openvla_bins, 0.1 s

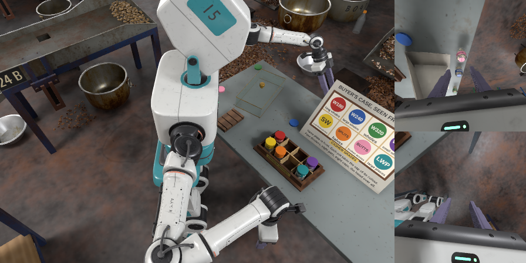R 202 338 912, 3 62 78, -6 78 -62, 57. L 655 -209 1385, 45 78 43, 61 -63 48, 60. Base. Camera 1109, -3 -62 -78

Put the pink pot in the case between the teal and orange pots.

128 128 128 128 128 128 114 133 135 135 127 127 126 119 128 128 128
